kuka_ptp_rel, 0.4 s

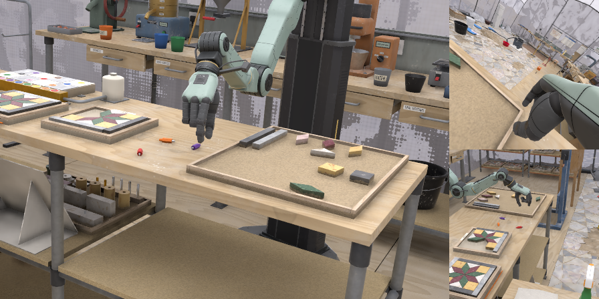R joints -16 36 85 11 -79 -6, 753 259 93, 5 13 -99, 90 42 10, 25, tips 20 25 149, 20 87 150, 8 53 90, -13 48 79. Torso joints 614. Base. Camera 1836 1290 535, -71 -63 -31, -68 73 8

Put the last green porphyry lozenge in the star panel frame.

PTP_REL {A1 -9.20, A2 4.38, A3 -8.06, A4 -3.90, A5 3.05, A6 7.07}
GRIP(25.6)
